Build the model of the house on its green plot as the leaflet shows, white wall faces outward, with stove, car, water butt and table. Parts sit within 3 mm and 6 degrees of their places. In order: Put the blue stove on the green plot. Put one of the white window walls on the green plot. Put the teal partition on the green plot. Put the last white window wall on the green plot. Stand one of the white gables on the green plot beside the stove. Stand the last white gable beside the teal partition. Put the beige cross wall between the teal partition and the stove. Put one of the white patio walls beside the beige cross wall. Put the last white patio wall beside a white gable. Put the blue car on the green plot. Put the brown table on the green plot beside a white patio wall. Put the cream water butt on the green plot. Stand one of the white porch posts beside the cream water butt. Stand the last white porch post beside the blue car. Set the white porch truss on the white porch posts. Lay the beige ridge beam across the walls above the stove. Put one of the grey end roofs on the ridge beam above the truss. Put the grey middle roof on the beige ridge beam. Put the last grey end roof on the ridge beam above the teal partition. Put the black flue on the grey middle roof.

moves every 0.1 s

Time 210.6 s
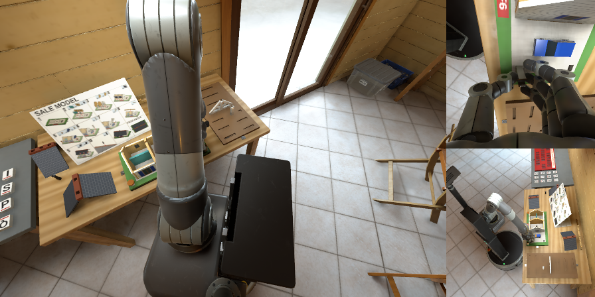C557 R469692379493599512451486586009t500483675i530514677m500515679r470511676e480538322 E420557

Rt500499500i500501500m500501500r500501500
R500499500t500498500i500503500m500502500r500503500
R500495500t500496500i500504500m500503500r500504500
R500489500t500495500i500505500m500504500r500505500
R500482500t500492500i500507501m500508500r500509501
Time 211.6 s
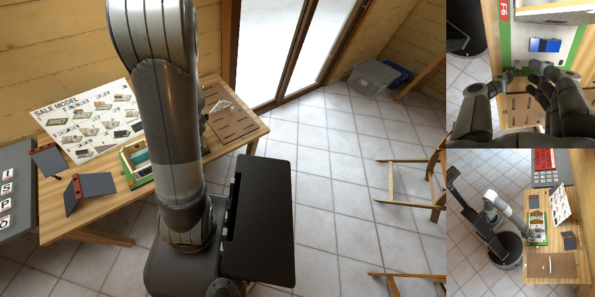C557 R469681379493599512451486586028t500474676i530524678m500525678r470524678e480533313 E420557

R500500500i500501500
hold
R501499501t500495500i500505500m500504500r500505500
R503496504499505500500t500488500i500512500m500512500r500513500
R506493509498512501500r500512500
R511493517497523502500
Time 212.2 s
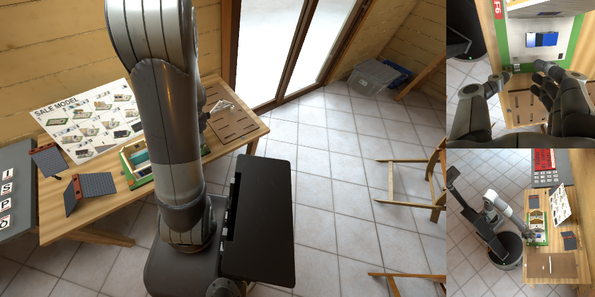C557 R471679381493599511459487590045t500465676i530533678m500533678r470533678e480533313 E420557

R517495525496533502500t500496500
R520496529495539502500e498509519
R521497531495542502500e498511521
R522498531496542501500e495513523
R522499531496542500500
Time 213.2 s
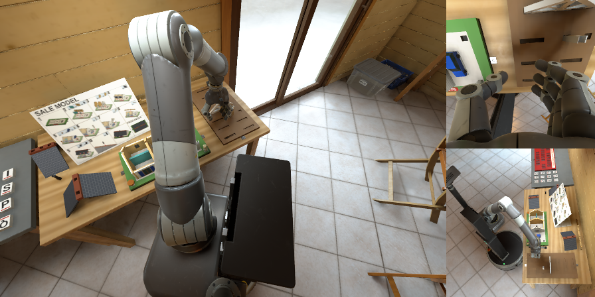C557 R496677416500600499595501532051t500462676i530536678m500537678r470537678e473550338 E420557

R522500531498542497500
R522501531498542497500e496529525
R521502531499542497500
R523503531499542496500
R521503531499542496500
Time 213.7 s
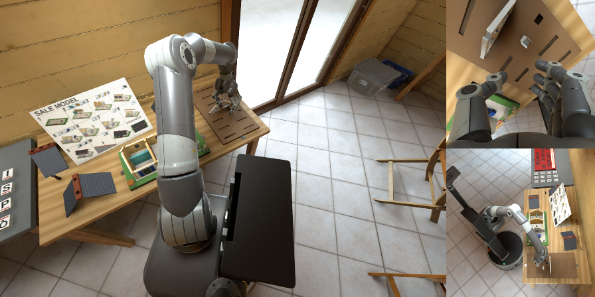C557 R508678433503600494587494451051t500462676i530536678m500537678r470537678e470567353 E420557

R520505530500539496500
R519507527500535495500
R514508519500527496500
R509508512500517498500
R505507506501508499500
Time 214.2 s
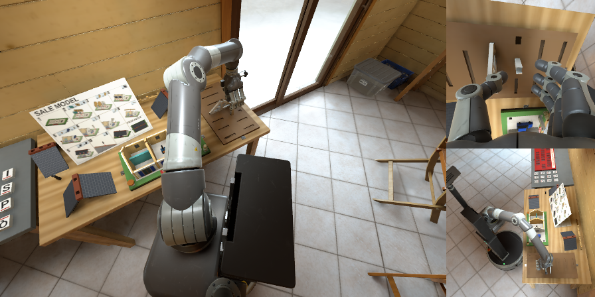C557 R516682444505599490550489414051t500462676i530536678m500537678r470537678e474587363 E420557

R502506502
R500502500501500500500
hold
hold
hold
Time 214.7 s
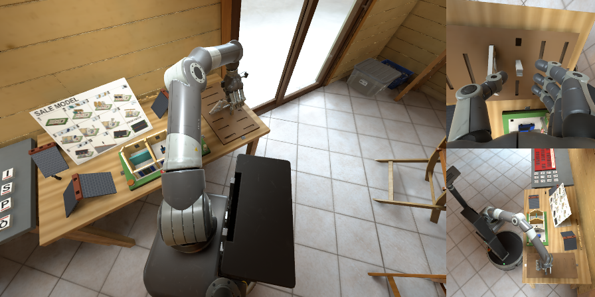C557 R516683445505599491550490414051t500462676i530536678m500537678r470537678e474588364 E420557

R500509500t500504500i500496500m500496500r500496500
R500517500t500512500i500488500m500488500r500488500
R500520500t500512500
R500519499t500512500i500488500m500488500r500488500
R500513499t500512500i500488500m500488500r500488500
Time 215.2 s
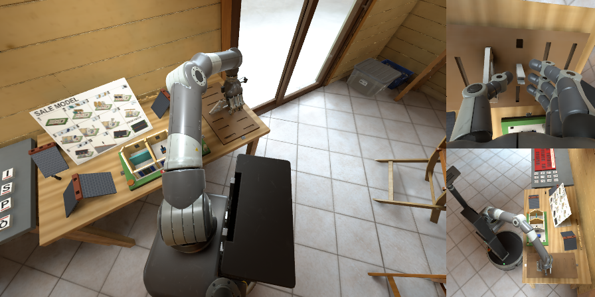C557 R516692445505599491550489414026t500474676i530523678m500524678r470524678e474592365 E420557

R500507500t500508500i500493500m500493500r500493500
R500502500t500504499i500499500m500499500r500498500
Rt500503500i500497500m500497500r500497500
Ri500499500m500499500r500499500
Rt500504499i500497499m500497499r500497499
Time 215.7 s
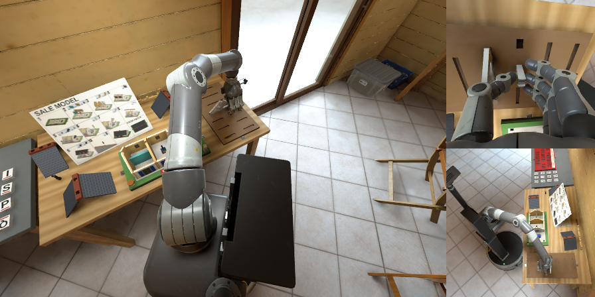C557 R516693445505599491550490414013t500481676i530517678m500518678r470517678e474592365 E420557

Rt500501500i500499500m500499500r500499500
Rt500503499i500498500m500498500r500498500
Rt500505498i500497499m500497499r500497499
Rt500507498i500496499m500495499r500496499
Rt500506498
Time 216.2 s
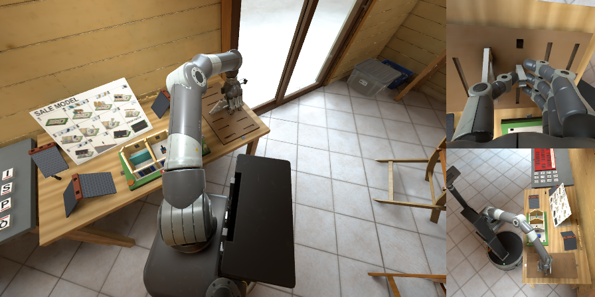C557 R516693445505599491550490414010t500484675i530514677m500517678r470514677e474592365 E420557

Rm500495498
Rm500493498r500498500
Ri500499500
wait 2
R499492500t500505499i500499500
R497484498500497501500m500493498
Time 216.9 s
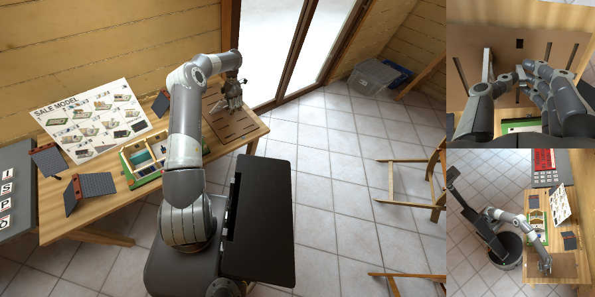C557 R516691445505599491550490414010t500484675i530512677m500517678r470511677e474592365 E420557

R488482493500483502500
R477485488500469503500
R470489485500461504500t500503499m500493498
R469493483501457504500t500502499i500501500m500494498
R469496483501456504500r500501500e497467482
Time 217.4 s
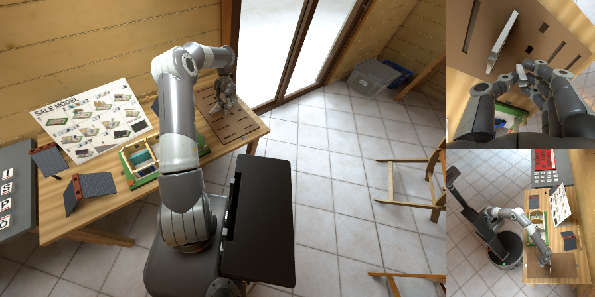C557 R504684438503600495590495457010t500484676i530511677m500518679r470511677e469575358 E420557

R468496483501457504500t500501500i500501501
R468497484501457503500
R468499484501456503500
R468499483501457502500
R469499483502457502500m500496499
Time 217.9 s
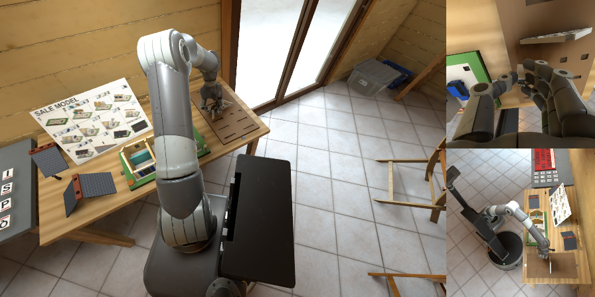C557 R486684429501600499592500539010t500483676i530512678m500517678r470512677e468561348 E420557

R468499483503456502500t500502499i500501500r500501501
R469500483503457501500
R469500484502457501500t500501499
R469500484502457500500m500497499e508488489
R469501483503457500500
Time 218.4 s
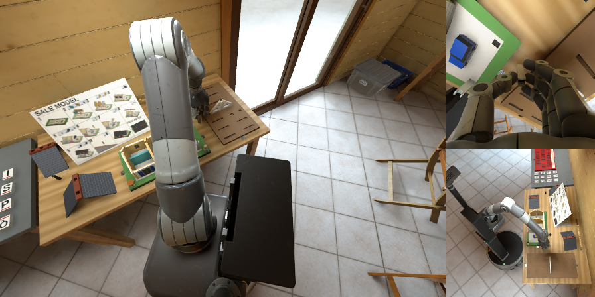C557 R470684421498600504538498592011t500483676i530513678m500517679r470513678e471552341 E420557

R469502483504457500500t500503499m500496499
R470503484504459499500t500504499i500499500
R472504486503462499500r500499500
R479505489502472499500
R487505493502482500500
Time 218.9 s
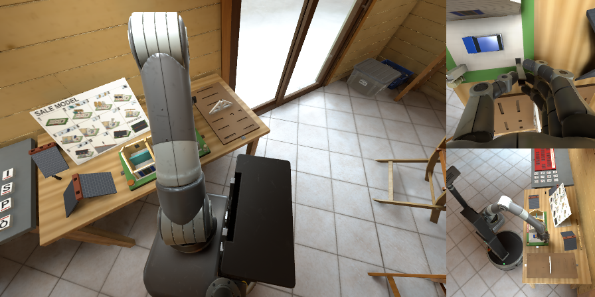C557 R453685413495600508462491592010t500483676i530513678m500517679r470513678e472549337 E420557

R493504496501490500500t500502500
R498504498500496500500i500501500r500501500
Rt500501500
R500501500m500497499
hold
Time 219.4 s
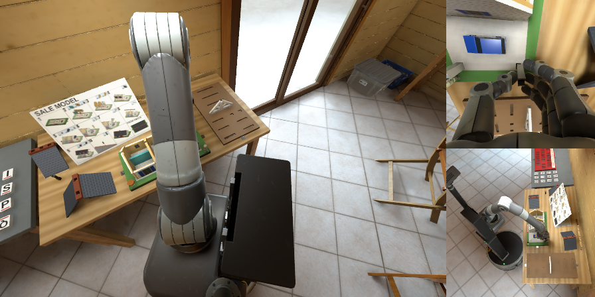C557 R450687411494599508450490586011t500483677i530513678m500517679r470513678e472549337 E420557

hold
R500502500499500499500
R500504500498500498500
R500507500498500498500
R500508500
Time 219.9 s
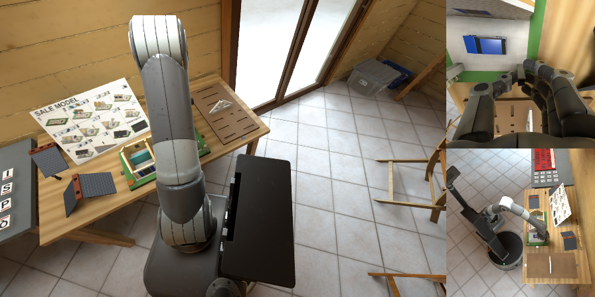C557 R451690411497600506450493586011t500483677i530513678m500517679r470513678e471551339 E420557

R500507500
R500505500
R500503500
hold
R500501499
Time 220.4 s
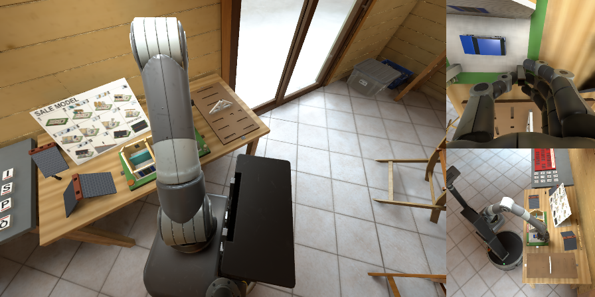C557 R450692412497600506450493586011t500483677i530513678m500517679r470513678e470552340 E420557

hold
Rt500501499m500498499
R500499500t500501500m500499500
Rt500499500i500501500m500501500r500501500
Rt500498500i500503500m500502500r500503500
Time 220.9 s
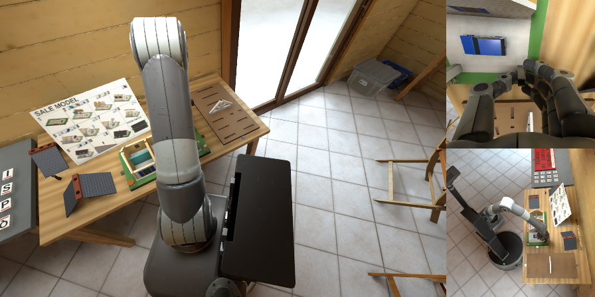C557 R451692411497600506450493586012t500482677i530514678m500518679r470514678e470552340 E420557

Rt500496500i500504500m500504500r500504500
Rt500495500i500505500m500505500r500505500
Rt500492499i500509500m500507499r500509500
Rm500504499
R500495500t500494499i500507500m500504499r500507500
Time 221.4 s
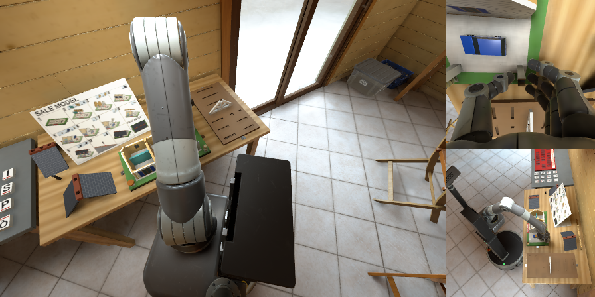C557 R451691411497600506450493586027t500474676i530523678m500524678r470523678e470552340 E420557

R500487500m500502500
R504477504t500498500
R512467510
R524469521
R537480534501500501500
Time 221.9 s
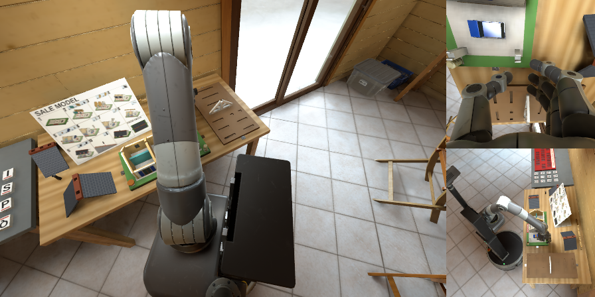C557 R456678417497600507450493586031t500472676i530526678m500526678r470526678e474548336 E420557

R545492541
R547497542
R547499542501500501500
R547500542
R547502541502501500500e524529522
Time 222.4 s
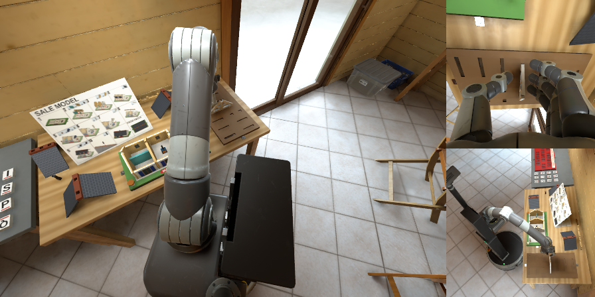C557 R485676442495600507450491586031t500472676i530526678m500526678r470526678e485560348 E420557

R544504539502501500500
R537505533502500501500
R526507523
R514507513
R506505505
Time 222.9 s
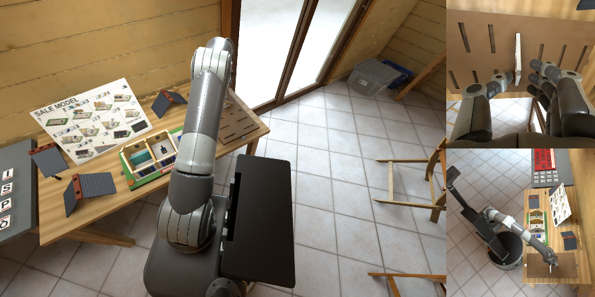C557 R500680455494599509450489586031t500472676i530526678m500526678r470526678e494575357 E420557

R502503502
hold
hold
R499500499
hold
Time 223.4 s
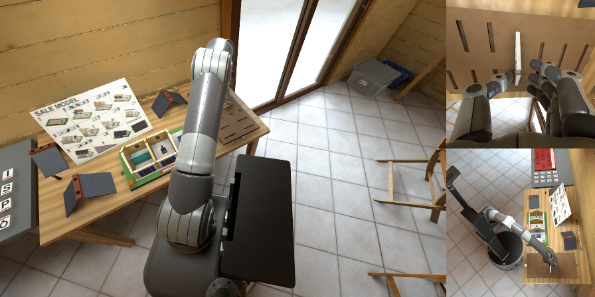C557 R500680455494599509450489586031t500472676i530526678m500526678r470526678e495576357 E420557

hold
R500510500t500504500i500496500m500495500r500495500
R500520500
R500525499t500504500i500496500m500495500r500495500
R500522499t500504500i500496500m500495500r500495500
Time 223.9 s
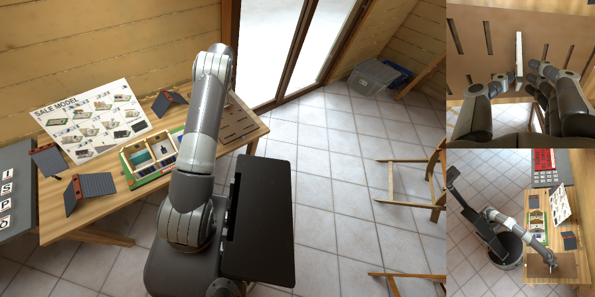C557 R500689455494599509450489586022t500476676i530522678m500521678r470521678e495579359 E420557

R500515499t500504500i500496500m500495500r500495500
R500508500t500504500i500496500m500495500r500495500
Rt500504500i500495500m500495500r500495500
R500500500t500504500i500496500m500495500r500495500
Rt500504500i500495500m500495500r500495500
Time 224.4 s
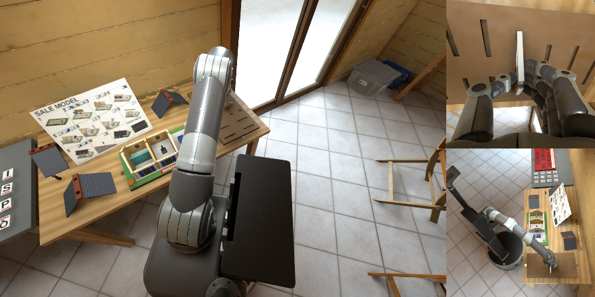C557 R500692455494599509450489586011t500480676i530516678m500514678r470515678e495581360 E420557

Rt500504500i500495500m500495500r500495500
Rt500499500i500495500m500495500r500495500
Rt500499500i500495500m500500499r500500499
R500499500t500505498i500498499m500497498r500497498
R500493500t500517494i500495498m500493497r500493497
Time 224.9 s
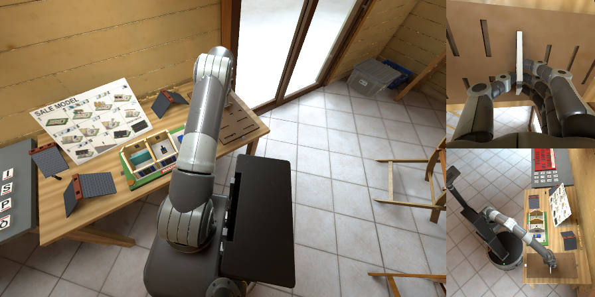C557 R500692455494599509450489586007t500481676i530511678m500511678r470511678e495581360 E420557

R499483499500501500500t500526488i500491495m500487495r500488495
R496468494500504500500t500527486i500487494m500486494r500486494
R492457487499509500500t500526487m500485494
R484456475499518499500r500485494
R475464463498527499500
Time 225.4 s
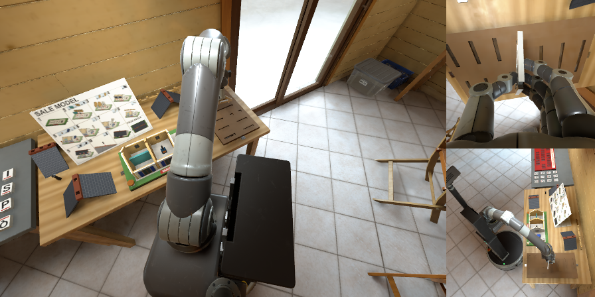C557 R494672447497599510470489595004t500484675i530511678m500511678r470511678e490566352 E420557

R469476456498533500500
R467486452498537500500
R466493450498538500500
R466497449498538499500e471474468
R466500450499537499500
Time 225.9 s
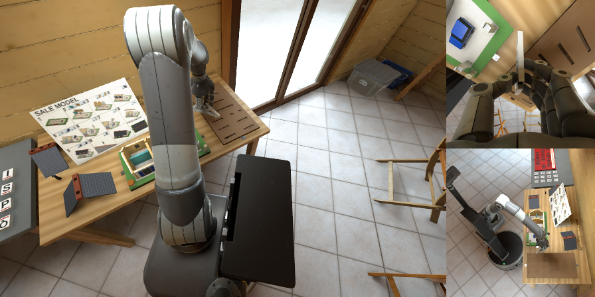C557 R476667420504600508539491592004t500484675i530511678m500511678r470510678e473545333 E420557

R467502451500536499500
R468503452500536499500
R470504456500533499500
R477505467500525499500
R485506479500517500500
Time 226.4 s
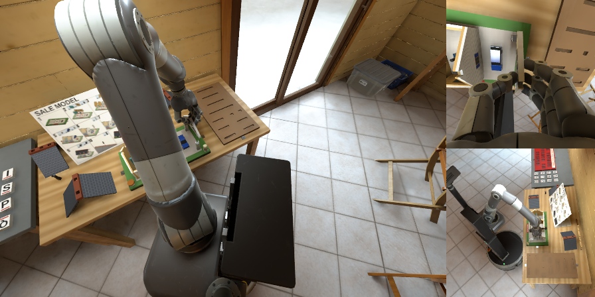C557 R462668399509599507581488557004t500484675i530511678m500511678r470510678e461537318 E420557

R493507489500509500500
R498506496
R499503499499500500500
hold
hold
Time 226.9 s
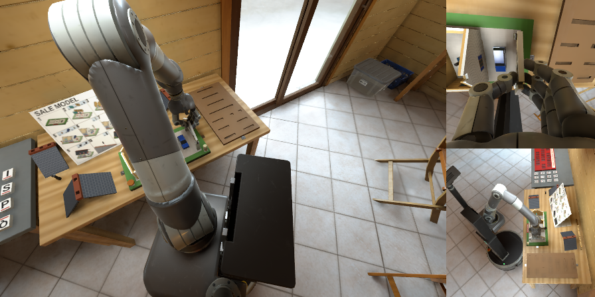C557 R460671396510599506586489550004t500484675i530511678m500511678r470510678e459537317 E420557

hold
R500503499500499499500
R500505499500498499500
R499507500
R500507500
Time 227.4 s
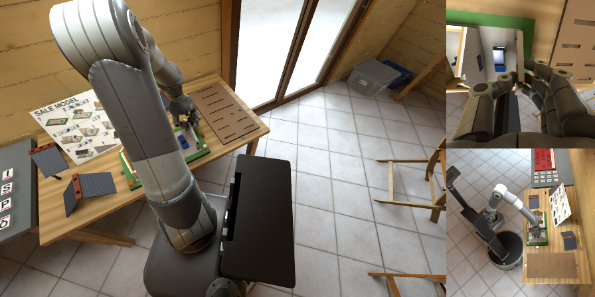C557 R460673396510599506585488552004t500484675i530511678m500511678r470510678e458538318 E420557

R500508500
R500508500
R500508500
R500506500
R500503500
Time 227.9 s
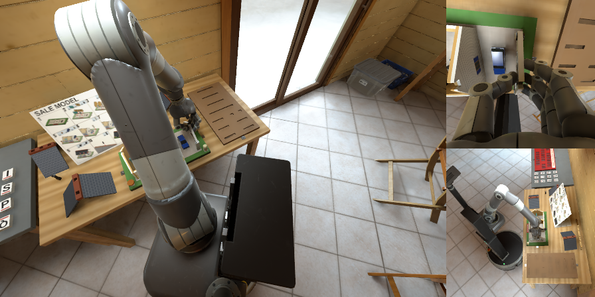C557 R460677396510599506585488552004t500484675i530511678m500511678r470510678e457540320 E420557

hold
hold
R500500500500500499500t500519492i500489496m500489496r500489496
Rt500507498i500496499m500496499r500496499
Rt500499500i500501500m500501500r500501500
R500500500t500498500i500502500m500502500r500502500
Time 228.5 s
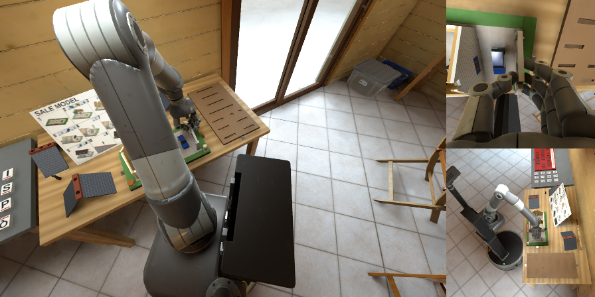C557 R460677396511599506585487551005t500483676i530512678m500511678r470511678e456540320 E420557

Rt500497499i500503499m500503499r500503499
Rt500496500i500504500m500504500r500504500
Rt500492500i500509500m500510500r500510500
R500497500t500494500m500508500
R500490500t500497500m500506500
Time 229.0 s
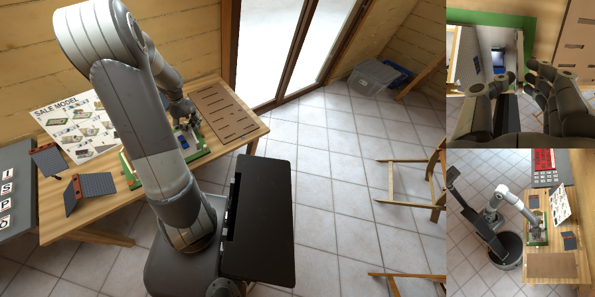C557 R460677396511599506585487552021t500476676i530520678m500520678r470520678e456540320 E420557

R500481501500499500500
R498470504500497501500
R494469513500492501500
R488483529499482501500
R485498536499477501500
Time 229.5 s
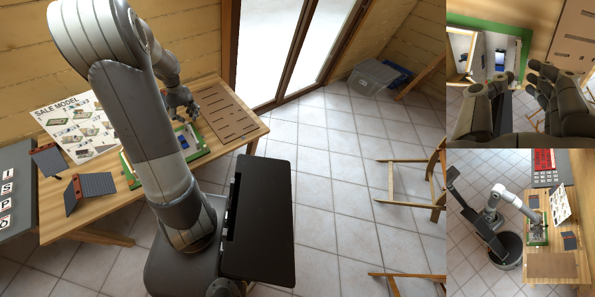C557 R457664401509599508579488560024t500475676i530523678m500522678r470523678e459538318 E420557

R489507527500483501500
R495507513500491501500e503507513
Re504503506
R500502501
hold
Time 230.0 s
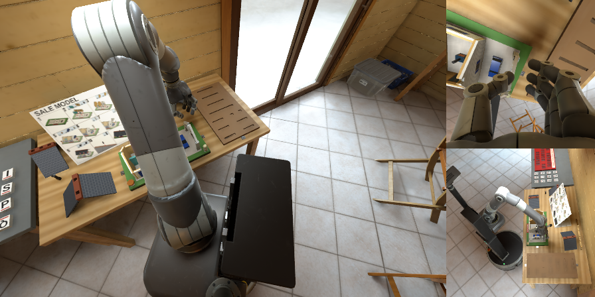C557 R454666410506599508564490576024t500475676i530523678m500522678r470523678e460541324 E420557

hold
B502500500
B510500499
B523500497
B536500495
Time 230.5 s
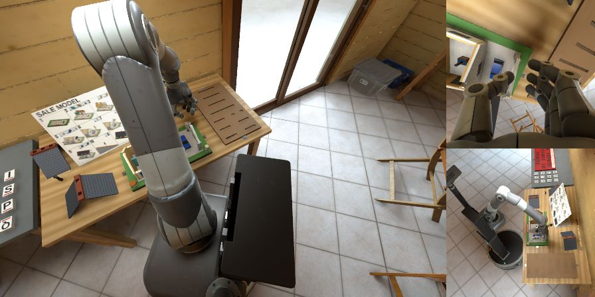C557 R453666410506599508564490576024t500475676i530523678m500522678r470523678e459541324 E420557

B546500494
R499500500 B553500493
B558500492
B560499491
B558499491
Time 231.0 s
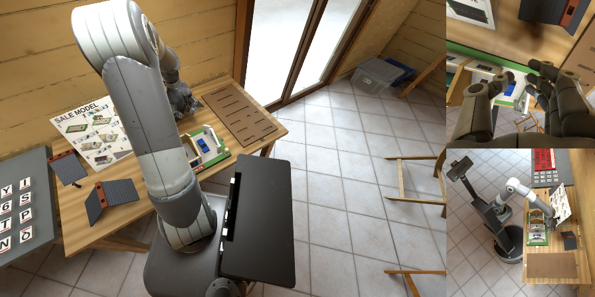C557 R454666410506599508564490576024t500475676i530523678m500522678r470523678e460541324 E420557

B553500494
B544500496
B533500495
B520500497
hold
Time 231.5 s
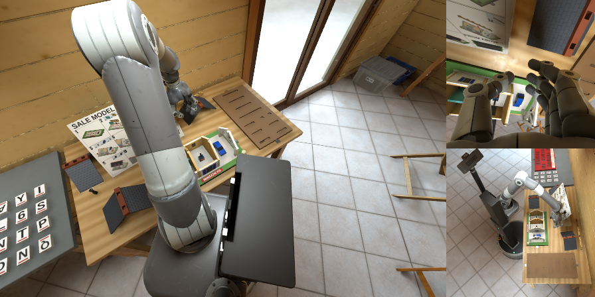C557 R454667410507599508564490576024t500475676i530523678m500522678r470523678e460541324 E420557

hold
hold
hold
R499499501
R499495505500497500500
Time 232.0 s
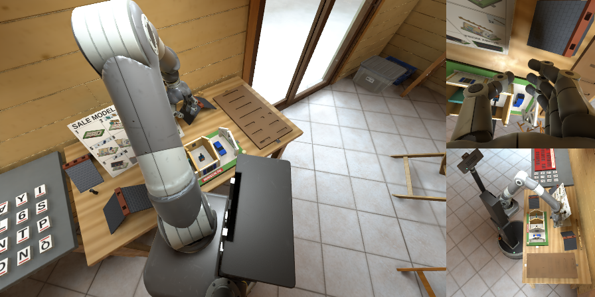C557 R454666410506599508564490576024t500475676i530523678m500522678r470523678e460541324 E420557

R496492512500492500500
R488492526500483501500
R482494539501474501500
R481497548502469501500
R479498552502467501500
